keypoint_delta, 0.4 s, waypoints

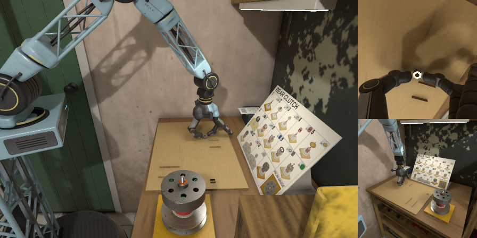R 106 548 878, 0 100 1, 96 -1 30, 23, tips 0 -24 157, 30 124 157, 0 22 160, -30 121 160. Camera 570, -2 46 89, 100 4 0

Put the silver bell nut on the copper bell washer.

R500500500512500504488500496t500505500i500500500m500492500r500504496
